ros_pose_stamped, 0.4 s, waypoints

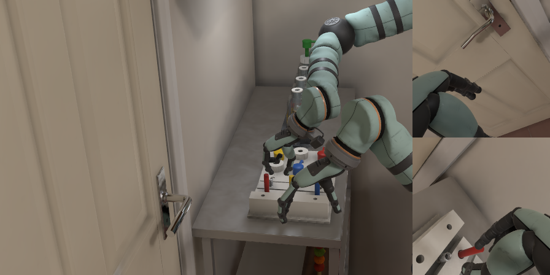R 511 -29 96, -3 -9 -100, 97 -26 -1, 12, tips 13 22 104, 13 57 105, 5 37 62. L 491 293 190, 0 1 -100, -100 -9 0, 81, tips 13 10 103, 18 -89 104, 3 -89 105. Base. Camera 649 1265 828, 2 -90 -44, -100 2 -7
right_pose: {position: {x: 0.5113, y: -0.0288, z: 0.0964}, orientation: {x: 0.792, y: 0.608, z: -0.041, w: 0.028}}
right_gripper: {position: 0.0123}
right_thumb: {thumb_x: 0.0125, thumb_y: 0.0220, thumb_z: 0.1040}
right_index: {index_x: 0.0126, index_y: 0.0569, index_z: 0.1052}
right_middle: {middle_x: 0.0051, middle_y: 0.0369, middle_z: 0.0619}
left_pose: {position: {x: 0.4907, y: 0.2934, z: 0.1900}, orientation: {x: -0.737, y: 0.676, z: 0.003, w: 0.001}}
left_gripper: {position: 0.0806}
left_thumb: {thumb_x: 0.0128, thumb_y: 0.0103, thumb_z: 0.1033}
left_index: {index_x: 0.0178, index_y: -0.0890, index_z: 0.1043}
left_middle: {middle_x: 0.0034, middle_y: -0.0895, middle_z: 0.1053}
base: {forward: 0.0000, left: 0.0000, turn_left: 0.000}

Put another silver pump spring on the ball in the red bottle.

right_pose: {position: {x: 0.5213, y: -0.0250, z: 0.0744}, orientation: {x: 0.791, y: 0.610, z: -0.032, w: 0.026}}
right_thumb: {thumb_x: 0.0126, thumb_y: 0.0231, thumb_z: 0.1050}
right_index: {index_x: 0.0123, index_y: 0.0560, index_z: 0.1052}
right_middle: {middle_x: 0.0047, middle_y: 0.0370, middle_z: 0.0615}
left_pose: {position: {x: 0.4906, y: 0.2926, z: 0.1903}, orientation: {x: -0.738, y: 0.675, z: 0.000, w: -0.001}}
base: {forward: -0.0001, left: 0.0004, turn_left: 0.000}
